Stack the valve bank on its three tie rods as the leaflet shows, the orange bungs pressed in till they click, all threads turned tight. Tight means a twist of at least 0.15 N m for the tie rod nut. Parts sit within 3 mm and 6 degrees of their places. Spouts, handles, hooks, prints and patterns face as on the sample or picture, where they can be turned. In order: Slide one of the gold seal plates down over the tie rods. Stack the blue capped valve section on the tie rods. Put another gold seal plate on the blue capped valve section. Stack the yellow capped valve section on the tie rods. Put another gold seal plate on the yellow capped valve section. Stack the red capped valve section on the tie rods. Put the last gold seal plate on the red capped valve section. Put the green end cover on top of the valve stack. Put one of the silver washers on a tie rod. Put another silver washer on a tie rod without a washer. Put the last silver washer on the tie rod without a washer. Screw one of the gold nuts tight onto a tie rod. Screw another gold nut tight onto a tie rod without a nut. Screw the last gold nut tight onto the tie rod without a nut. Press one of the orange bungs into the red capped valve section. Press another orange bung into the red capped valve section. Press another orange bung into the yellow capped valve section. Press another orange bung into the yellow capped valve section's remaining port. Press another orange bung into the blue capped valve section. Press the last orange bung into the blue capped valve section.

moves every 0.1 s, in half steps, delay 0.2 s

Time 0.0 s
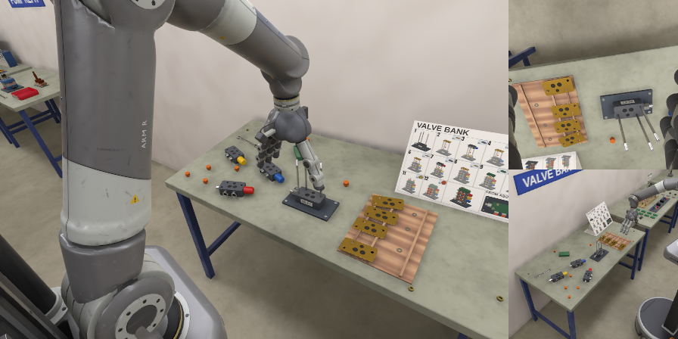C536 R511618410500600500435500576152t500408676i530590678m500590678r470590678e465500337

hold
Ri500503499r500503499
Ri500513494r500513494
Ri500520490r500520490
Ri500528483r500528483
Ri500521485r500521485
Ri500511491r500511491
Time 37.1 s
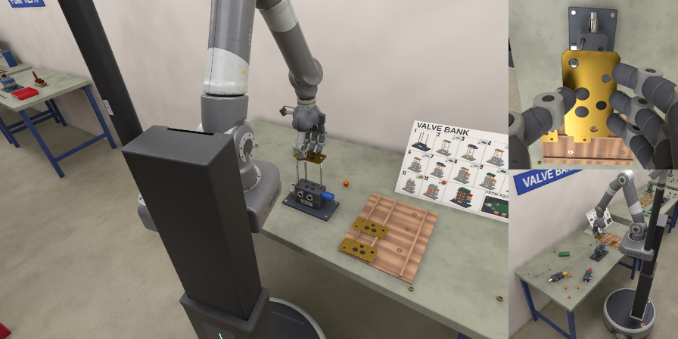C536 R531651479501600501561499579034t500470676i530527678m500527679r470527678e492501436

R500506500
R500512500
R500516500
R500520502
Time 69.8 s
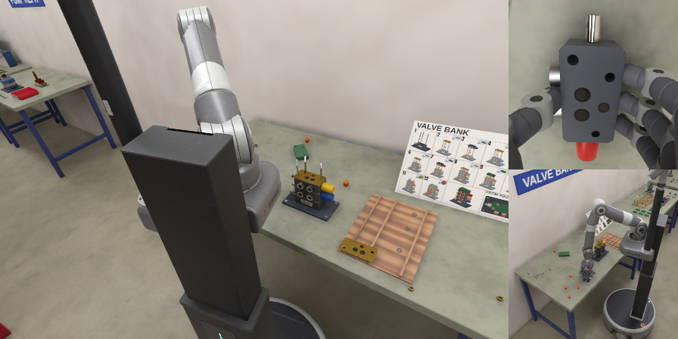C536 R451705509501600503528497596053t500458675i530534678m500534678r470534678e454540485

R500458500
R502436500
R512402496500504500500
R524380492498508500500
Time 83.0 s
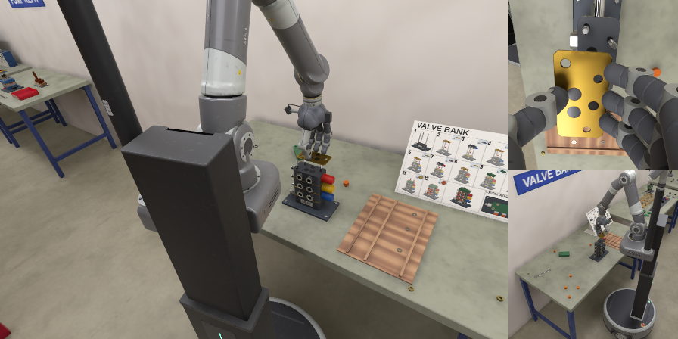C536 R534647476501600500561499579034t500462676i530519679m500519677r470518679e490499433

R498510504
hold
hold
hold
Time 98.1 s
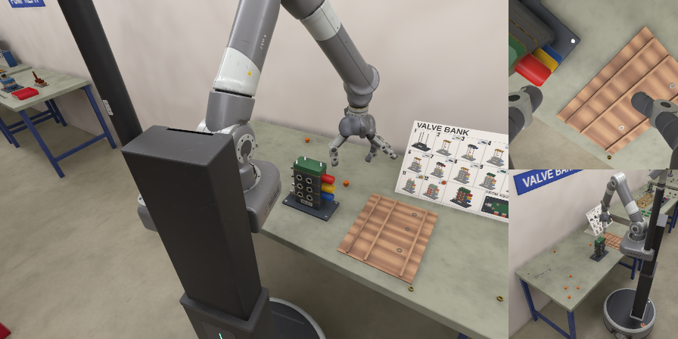C536 R571656465500600502600500497091t500435676i530625657m500549678r470625657e508511447

R584536473500574498500t500510500m500489487
R582540475500574498500t500509499m500490493
R580544477500576498500t500511492m500497498
R578548477500576500500t500512487m500496499
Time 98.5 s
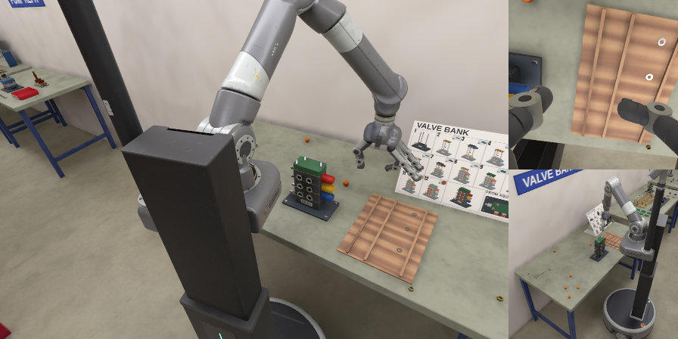C536 R590664460500600501581501442063t500447676i530625657m500533661r470625657e519523455

R574552477500574500500t500512484
R572556477500574498500t500512488m500498500
R566562479500574498500t500509493
R560568481500574498500t500503501m500497499
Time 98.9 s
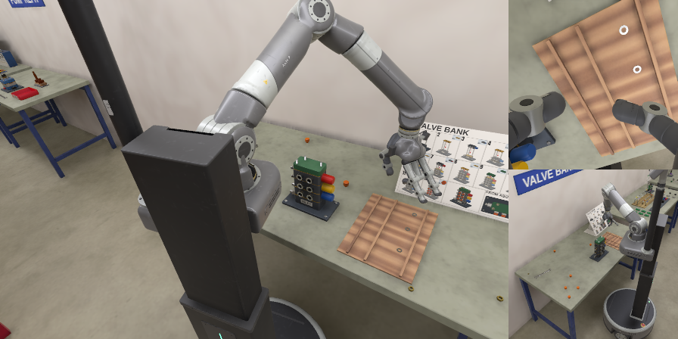C536 R607675454499600501535501406043t500462662i530625657m500528660r470625657e532540462

R554580483500572498500t500501504i500497503m500488495r500497502
R546592485500566498500t500498500i500499500m500501500r500500499
R532590489500548498500t500503499i500500499m500504502r500501499
R518574496500526498500t500503498i500502498
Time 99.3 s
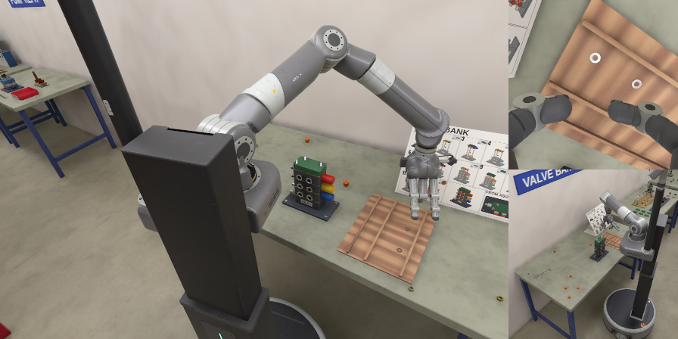C536 R620692450499600500479500402031t500467660i530624658m500522657r470623659e542561465

R506546498
R500518500500502496500
hold
hold
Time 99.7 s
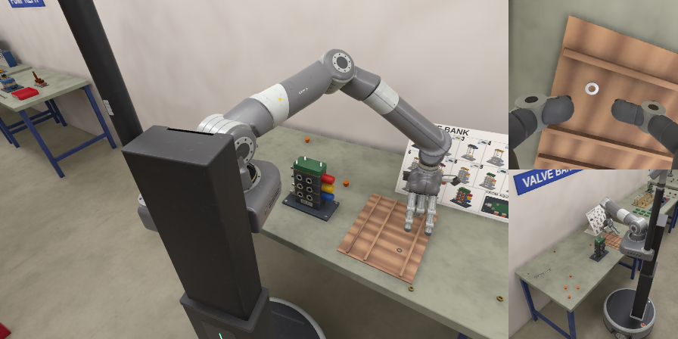C536 R624706449499600500462500408035t500470658i530625657m500528660r470625657e547577464

hold
hold
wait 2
R498500502
hold
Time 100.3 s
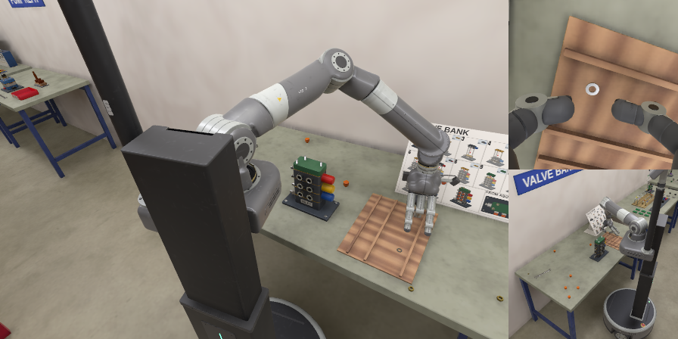C536 R624706449500600500462500408035t500470658i530625657m500528660r470625657e547576465

hold
hold
R500522498t500506500m500495500
R500544498500500502500
R500544498m500495500
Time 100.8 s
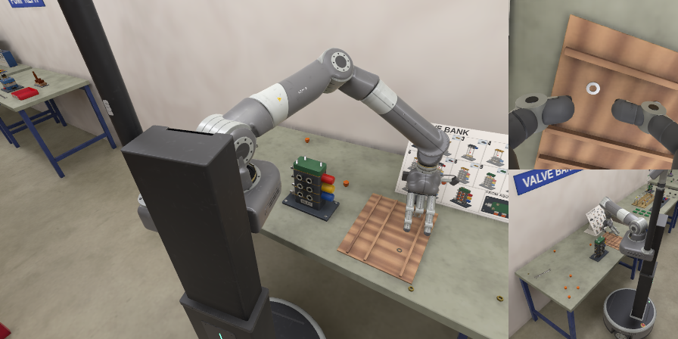C536 R624706449500600500462500408035t500470658i530625657m500528660r470625657e547576465

R502528498t500503500m500495500
R500512498t500502500m500495500
Rt500502500m500495500
Rt500503500m500495500
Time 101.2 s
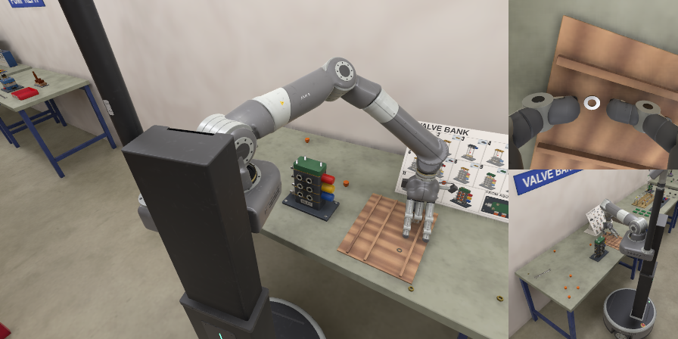C536 R624714449499600500462500408023t500476658i530625657m500522660r470625657e549583464

Rt500504500m500495500
Rt500504500m500495500
Rt500504500m500495500
Rt500504500m500495500
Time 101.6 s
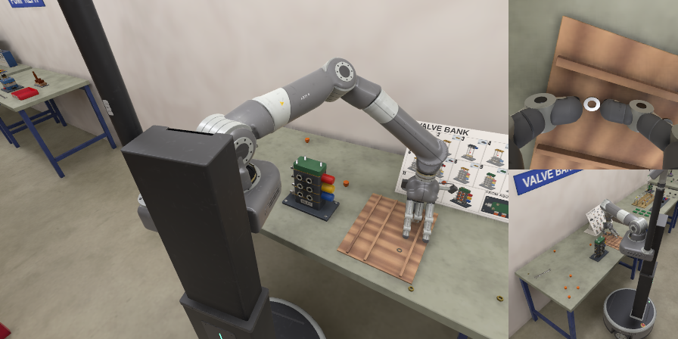C536 R624714449500600500462500408015t500478658i530625657m500516660r470625657e549583464

Rt500504500m500495500
Rt500499500m500499500
Rt500501499i500497503m500496498r500497502
R498502500t500503498i500493506m500494496r500493506
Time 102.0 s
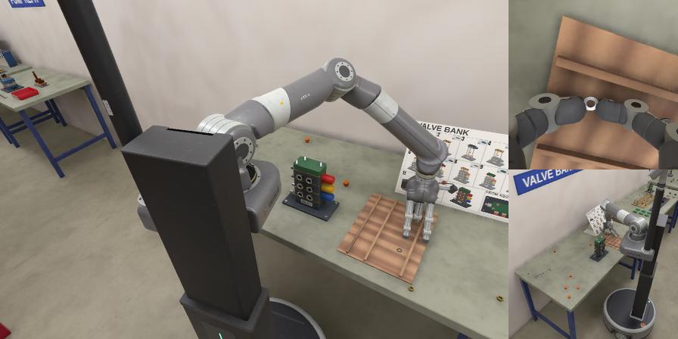C536 R624714449500600500462500408008t500481658i530625657m500512660r470625657e549583464

R500494500t500504498i500493506m500493496r500493506
R500484500t500506498i500492506m500492496r500492506
R500468500i500492506r500492506
R494452502500496500500t500506497i500492506r500492506
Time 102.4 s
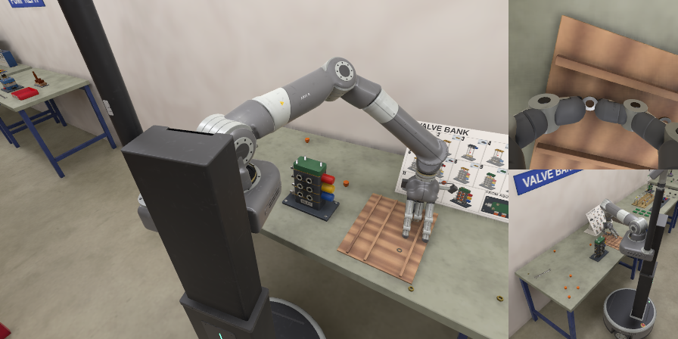C536 R624713449500600500462500408008t500480658i530619662m500511660r470618662e549582464

R480428506500482500500i500492505r500492505
R464412511500468500500i500492505r500492505
R448410517500448500500i500492505r500492505
R438420519500432502500i500492505r500492505
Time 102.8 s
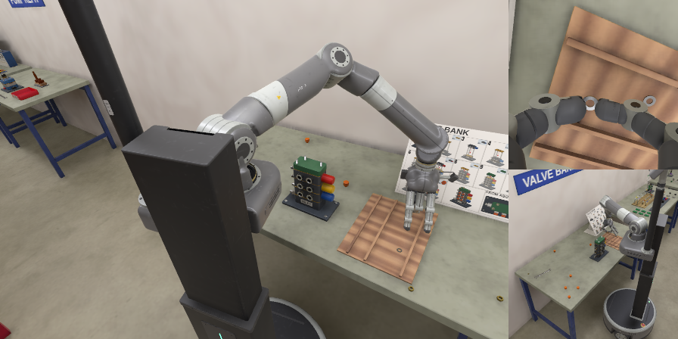C536 R621700450500600500471500404007t500481658i530609669m500512660r470608669e546572465

R434430521498428502500i500493504r500492504
R432436521498426502500
R428440523500424502500
R428444521500426502500i500498500r500497501
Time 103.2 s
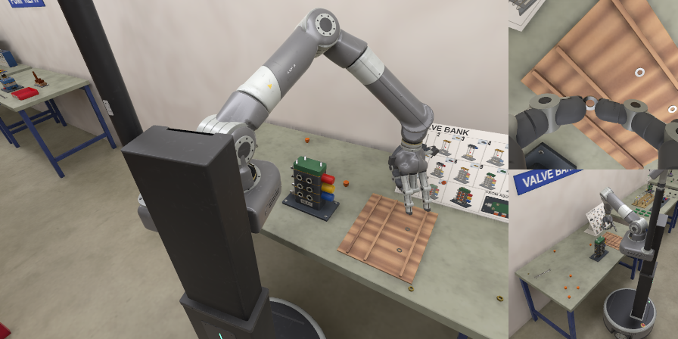C536 R608683454501600500520500402007t500481658i530600674m500512660r470599675e536550465

R426448523500426502500
R424450525498426502500i500498501
R422452525498426502500i500497501
R420454525500426502500
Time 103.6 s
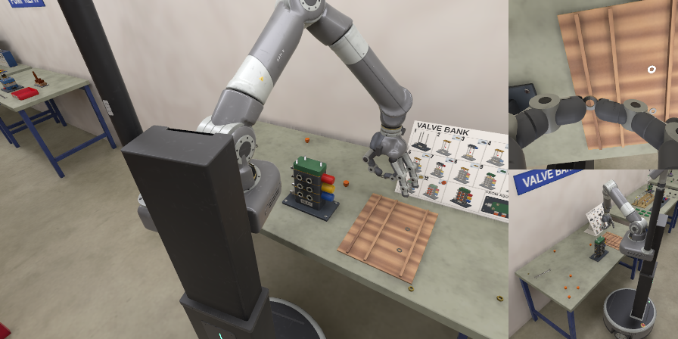C536 R592671459501600501571500429007t500481658i530597675m500512660r470595676e525531460

R420456525500426502500
R420458525498428502500
R418460525498428502500
R418464525500428502500
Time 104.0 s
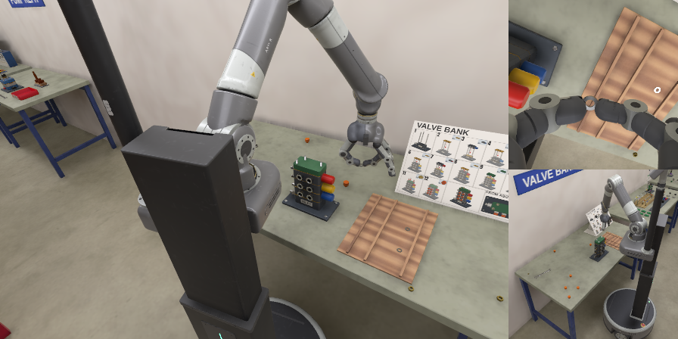C536 R574661465501600501598499479007t500481658i530594676m500512660r470595676e513517453

R418466525500428502500
R416468525498428502500
R414472527498426502500
R412476528500426502500
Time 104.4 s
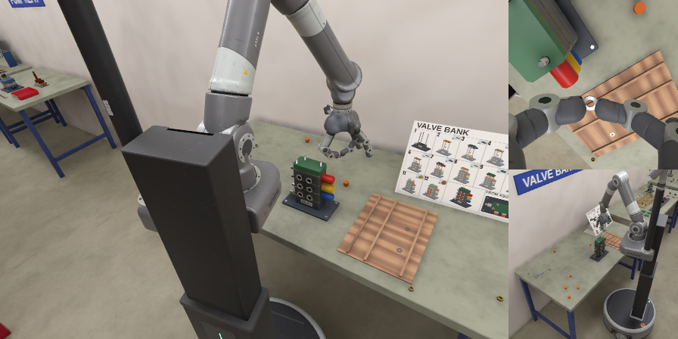C536 R556653470501600501594499535007t500481658i530594676m500512660r470595676e501507444

R410482528500428502500
R408488530500432502500
R410506530500446502500
R420524525500462502500
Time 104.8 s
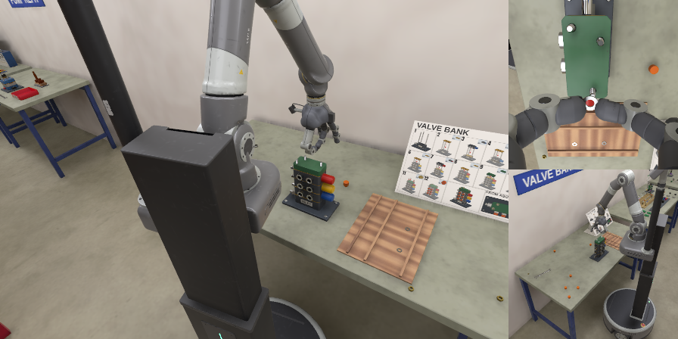C536 R536648477500600501560499580007t500481658i530594676m500512660r470595676e492501436

R450532515498480502500
R480530506500494500500
R496518502
hold
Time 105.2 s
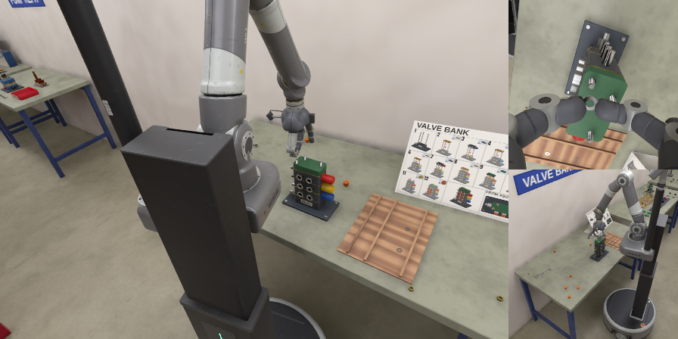C536 R521653481500600500538500593007t500481658i530594676m500512660r470595676e488501438

hold
R502516500
R502532500
R502530502
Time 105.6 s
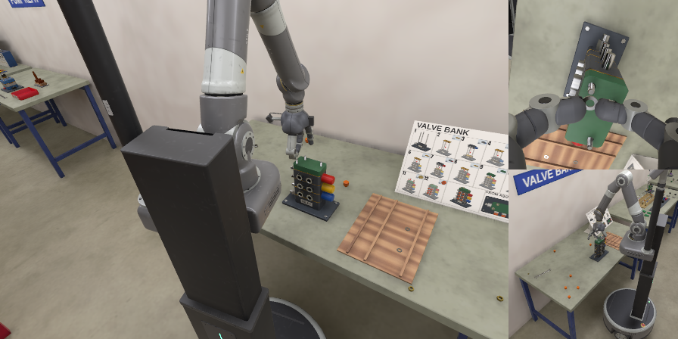C536 R521654481500600500538500593007t500481658i530594676m500512660r470595676e489501439

R502520500
R500518498
R500518498
R500516500
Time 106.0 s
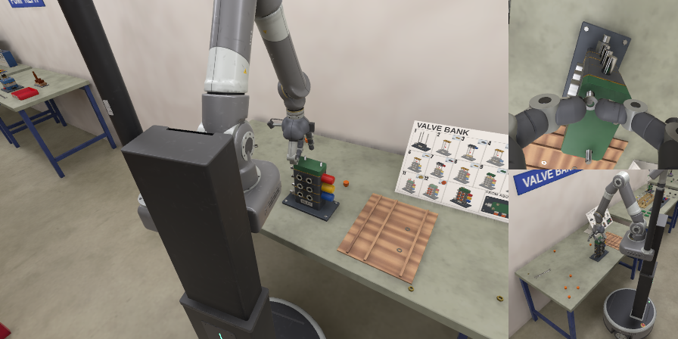C536 R522661481500600500538500592008t500481658i530594676m500512660r470595676e492504444

R500512500
R500506500
hold
hold
